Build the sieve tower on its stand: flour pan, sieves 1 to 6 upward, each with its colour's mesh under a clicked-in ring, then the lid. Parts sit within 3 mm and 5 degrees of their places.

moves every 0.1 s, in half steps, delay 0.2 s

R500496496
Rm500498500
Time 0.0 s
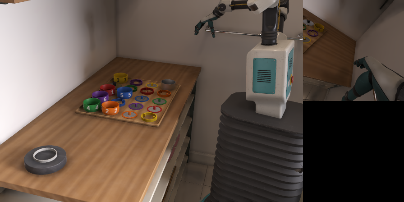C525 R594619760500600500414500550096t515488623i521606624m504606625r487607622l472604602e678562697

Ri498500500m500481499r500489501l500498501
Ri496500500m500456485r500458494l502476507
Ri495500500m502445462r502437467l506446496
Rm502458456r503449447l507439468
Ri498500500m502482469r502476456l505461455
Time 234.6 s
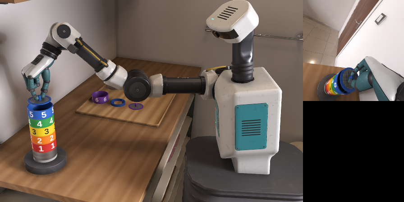C525 R412617505498600499431498428001t515535624i516557625m507545563r490543556l478542551e495610519

hold
hold
R502512498
R502526498
R502526498
R504514498
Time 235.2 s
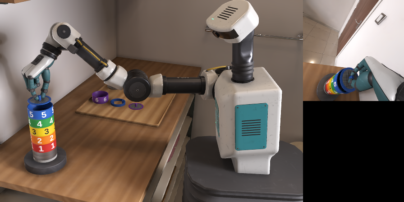C525 R412619505498600499431498428001t515535624i516557625m507545563r490543556l478542551e495612519

R504514497
R504520497
R502524498
R502522498
R502516496
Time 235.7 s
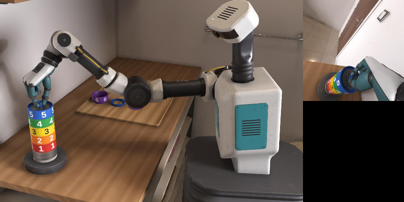C525 R412625505498600499431498428001t515535624i516557625m507545563r490543556l478542551e496618518

R501510494
R501504494
R502502496
hold
hold
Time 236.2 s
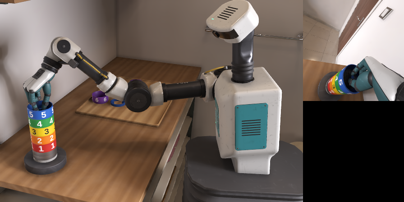C525 R412630505498600499431498428001t515535624i516557625m507545563r490543556l478542551e496620518

hold
Rt500507498i501493498
R502496498t500500501i500499500
R502494498t500498500i500502500
R504492498t500496500i499504500
R504482498t500490499i499511499m500500502r500499502l500499501
R502468498i499511499m500497504r500497503l501497503
R502454498t500495500i499507500m500500505r500498506l500498505
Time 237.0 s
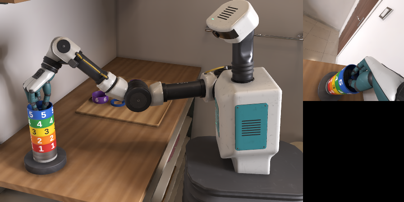C525 R412629505499600499431498428004t515533625i516559626m507545563r490543556l478542551e496620518

R506446503502502500500i500502500m500498506r500499504
R517450526502516500500m500500503r500500503l500500502
R529462556500530500500m500500502r500500502l501500502
R535484579500536498500m500500502r500500502
R536504587500536498500t500505500i500495500m500501505r500500504l501500503
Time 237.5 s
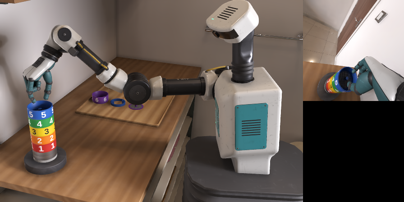C525 R413618507498600500428499431015t515525624i515569625m507543569r490540562l478539556e495613519

R533518589500538500500i500490500
R533522591500538500500t500505500i500493500l500500502
R531524590500536498500t500504500i500495500
R530526588502536498500t500504500i500498500
R528528588502538498500t500501500
